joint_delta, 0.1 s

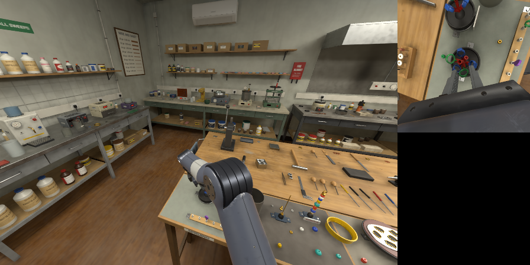R joints -37 51 60 -23 73 -70, 554 272 105, 19 -33 -92, -90 -43 -3, 28. Torso joints 514. Base. Camera 30 175 709, 87 20 -46, 23 -97 0

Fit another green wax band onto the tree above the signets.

R500501500500499500510 B500500500
